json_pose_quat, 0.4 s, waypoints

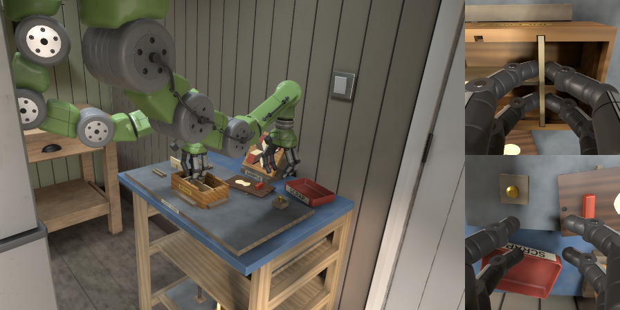R 650 -134 919, 0 0 -100, -3 100 0, 41, tips 18 -29 147, 18 29 147, -18 29 147, -18 -29 147. L 467 86 875, 0 -1 -100, 10 100 -1, 0, tips 19 6 146, 18 -9 146, -18 -7 146, -18 8 146. Base. Camera -212 -707 1347, 69 63 -35, 69 -72 5
{"right": {"position": [0.650, -0.134, 0.919], "rotation": [0.001, 0.016, -1.000, 0.002], "gripper": 0.041, "thumb": [0.018, -0.029, 0.147], "index": [0.018, 0.029, 0.147], "middle": [-0.018, 0.029, 0.147], "ring": [-0.018, -0.029, 0.147]}, "left": {"position": [0.467, 0.086, 0.875], "rotation": [0.002, 0.048, 0.999, -0.007], "gripper": 0.000, "thumb": [0.019, 0.006, 0.146], "index": [0.018, -0.009, 0.146], "middle": [-0.018, -0.007, 0.146], "ring": [-0.018, 0.008, 0.146]}, "base": [0.000, 0.000, 0.000]}

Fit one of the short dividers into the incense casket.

{"right": {"gripper": 0.042, "thumb": [0.018, -0.029, 0.146]}, "left": {"position": [0.466, 0.087, 0.864], "thumb": [0.018, -0.010, 0.138], "index": [0.018, 0.016, 0.133], "middle": [-0.018, 0.017, 0.133], "ring": [-0.018, -0.014, 0.134]}}
